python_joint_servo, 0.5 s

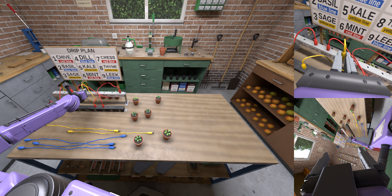R joints 153 83 94 89 98 131 -97, 310 -367 561, 37 78 -51, -89 14 -44, 94. L joints 88 100 81 109 3 42 75, 551 608 174, 84 44 -31, 49 -87 7, 13. Torso joints 708. Base. Head 15 42. Camera 130 22 610, 72 19 -67, 26 -97 0
right.servo_j([2.662, 1.456, 1.636, 1.551, 1.710, 2.281, -1.695])
right.gripper.move(0.094)
left.servo_j([1.544, 1.752, 1.415, 1.900, 0.055, 0.738, 1.317])
left.gripper.move(0.013)
torso.move(0.708)
base.move(0.000, 0.000, 0.000)
head.move(0.263, 0.734)

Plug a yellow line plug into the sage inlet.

left.servo_j([1.548, 1.593, 1.327, 1.675, -0.121, 0.634, 1.497])
left.gripper.move(0.000)
